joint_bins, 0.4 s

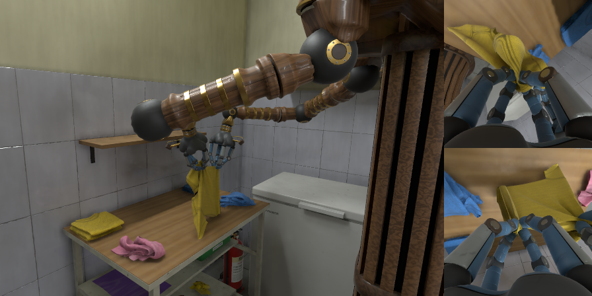R joints 49 70 -92 102 75 -77 7, 693 -153 270, 7 26 -96, 69 68 23, 2, tips 0 -9 179, 15 0 180, 1 12 179, -15 0 179. L joints 37 69 -91 100 -101 67 59, 691 -14 294, 6 -45 -89, 100 0 7, 5, tips 0 12 176, 14 -1 177, 1 -13 180, -14 -2 177. Torso joints 527. Base. Camera -88 898 592, 57 -80 -17, -81 -59 3

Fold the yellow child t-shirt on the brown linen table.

154 121 108 171 90 142 150 0 128 128 128 128 128 128 128 128 128 128 128 128 146 120 108 171 81 117 157 0 128 128 128 128 128 128 128 128 128 128 128 128 130 128 128 128
